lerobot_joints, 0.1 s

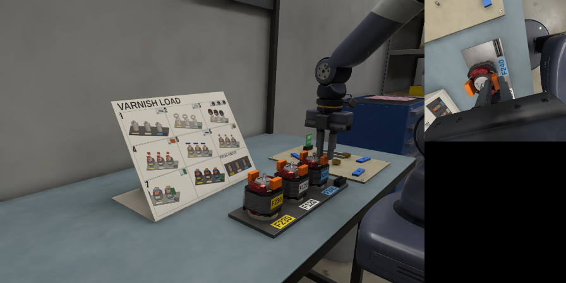R joints 13 14 119 0 47 -103, 335 -62 103, 0 0 -100, -100 -1 0, 19. Torso joints 528. Base. Camera 8 691 331, 70 -67 -25, -70 -72 0
{"j1.pos": 12.8, "j2.pos": 13.6, "j3.pos": 119.2, "j4.pos": 0.0, "j5.pos": 47.2, "j6.pos": -103.2, "grip.pos": 17, "t1.pos": 528.5, "forward.pos": 0.0, "left.pos": 0.0, "turn_left.pos": 0.0}

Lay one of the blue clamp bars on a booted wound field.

{"j1.pos": 12.7, "j2.pos": 13.0, "j3.pos": 118.7, "j4.pos": 0.0, "j5.pos": 48.4, "j6.pos": -102.9, "grip.pos": 24, "t1.pos": 528.5, "forward.pos": -0.1, "left.pos": 0.0, "turn_left.pos": 0.0}
